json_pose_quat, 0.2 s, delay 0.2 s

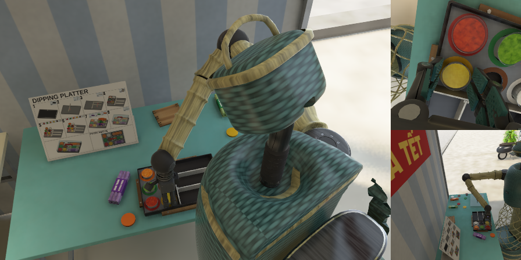R 480 34 846, 0 1 -100, 92 -39 0, 55. Base. Camera -192 350 2039, 55 -38 -74, -60 -80 -3
{"arm": {"position": [0.480, 0.034, 0.846], "rotation": [0.004, -0.835, -0.551, -0.004], "gripper": 0.055}, "base": [0.000, 0.000, 0.000]}

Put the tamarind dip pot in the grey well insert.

{"arm": {"position": [0.480, 0.034, 0.905]}}
